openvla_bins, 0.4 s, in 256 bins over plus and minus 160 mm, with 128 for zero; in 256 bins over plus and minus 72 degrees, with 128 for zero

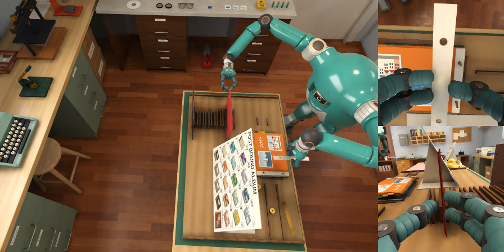R 235 -221 1364, -7 88 -47, -100 -6 4, 8, tips 0 -13 146, 12 12 147, -12 11 146. L 492 155 1107, 7 48 88, -6 88 -47, 14, tips 0 16 129, 12 -15 131, -12 -15 131. Base. Camera 2002, 0 -48 -88

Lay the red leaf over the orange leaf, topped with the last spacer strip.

125 156 125 128 128 128 16 128 128 128 128 128 128 128 128 128 128 128 128 128 128 128 0 128 128 128 128 128 128 128 128 128 128 128 128
